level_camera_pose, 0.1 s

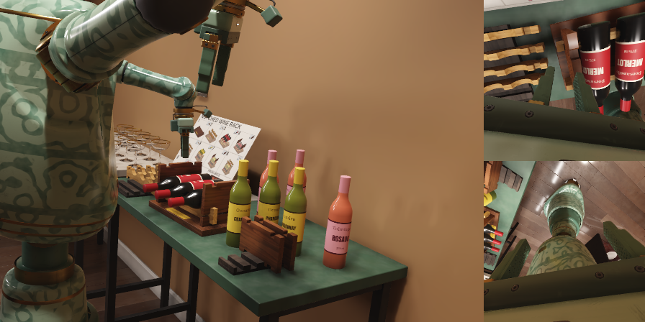R -50 44 882, -13 99 9, -16 7 -99, 110. L -162 324 1620, 10 99 -6, 23 -8 -97, 30. Base. Camera 495, 2 20 98, 100 -9 0
R487511470487599509484507401110 L460581655510599494523492403030 B500500500

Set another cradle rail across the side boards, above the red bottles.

L458582658511599492507492401030
